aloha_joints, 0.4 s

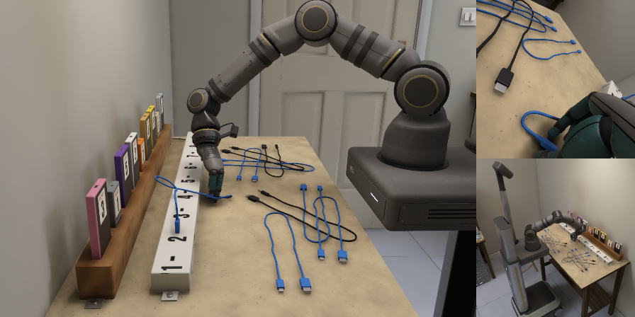R joints 28 55 18 80 21 63 -131, 496 -25 832, 5 1 -100, -20 98 0, 10, tips 13 23 104, 13 54 105, 5 37 63. Torso joints 563. Base. Camera 484 907 1243, -4 -94 -33, -100 4 1
[0.495, 0.966, 0.320, 1.403, 0.371, 1.099, -2.279, 0.12, 0.013, 0.023, 0.104, 0.013, 0.054, 0.105, 0.005, 0.037, 0.063, 0.563, 0.000, 0.000, 0.000]

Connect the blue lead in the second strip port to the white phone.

[0.494, 0.967, 0.319, 1.403, 0.370, 1.097, -2.279, 0.02, 0.013, 0.029, 0.104, 0.013, 0.048, 0.105, 0.005, 0.037, 0.063, 0.563, 0.000, 0.000, 0.000]
